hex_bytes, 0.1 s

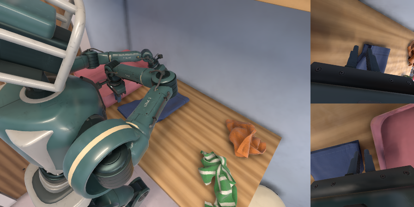R -194 645 648, -5 100 6, -66 -7 75, 12. L 81 655 819, 58 81 -9, 58 -49 -65, 21. Base. Camera 1475, 1 72 69, 100 -2 0

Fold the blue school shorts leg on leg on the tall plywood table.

800800800800800800E3A80381A80D8267ED803D70800800800
